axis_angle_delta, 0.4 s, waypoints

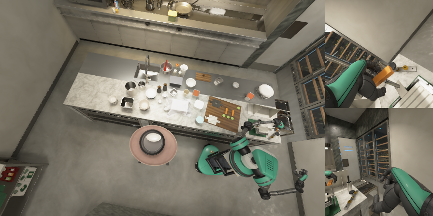R 457 -355 320, 51 66 -55, 84 -25 48, 27, tips 17 18 107, 16 76 108, 6 44 74, -10 40 66, -22 39 60. L 691 94 225, 24 -2 -97, -62 76 -17, 38, tips 15 -20 124, 24 -73 125, 6 -74 125, -10 -40 66, -21 -39 59. Base. Camera -923 496 1925, 22 30 -93, 87 -48 5

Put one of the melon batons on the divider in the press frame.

right position: 0.0 0.0 0.0; gripper: 2.7; thumb: 0.1 0.0 0.0; index: 0.0 0.0 0.0; middle: 0.0 0.0 0.0; ring: 0.0 0.0 0.0; little: 0.0 0.0 0.0
left position: -0.2 0.0 0.7; rotation: -0.67 0.72 -0.14 4.2; gripper: 3.3; thumb: 0.0 -0.4 0.0; index: 0.0 0.2 0.0; middle: 0.0 0.2 0.0; ring: 0.0 0.0 0.1; little: 0.0 0.0 0.0
base: 0.0 0.0 0.0
